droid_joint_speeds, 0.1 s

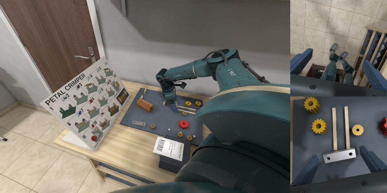R joints 80 63 -116 66 -95 78 149, 386 -569 39, -34 -28 -90, -63 78 0, 89. L joints 104 76 -89 121 -80 101 -105, 360 329 299, 0 0 -100, 49 -87 0, 110. Torso joints 499. Base. Head -42 41. Camera 92 -57 586, 56 -51 -66, -67 -74 0

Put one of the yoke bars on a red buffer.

[-0.09, -0.07, 0.00, -0.11, 0.03, -0.08, -0.02, 0.19, 0.00, 0.00, 0.00, 0.00, 0.00, 0.00, 0.00, 0.00, 0.000, 0.000, 0.000, 0.00, 0.00, 0.00]
